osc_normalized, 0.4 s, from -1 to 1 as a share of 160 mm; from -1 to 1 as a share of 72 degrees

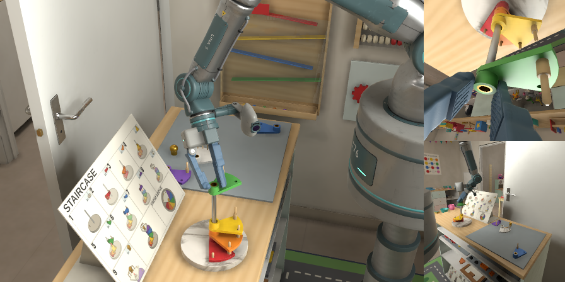R 538 26 217, -16 61 -78, -98 -20 3, 25. Base. Camera 711 1055 1044, -12 -82 -56, -99 15 -1

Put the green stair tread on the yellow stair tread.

[-0.001, 0.001, -0.219, 0.000, 0.000, 0.000, 0.99, 0.000, 0.000, 0.000]
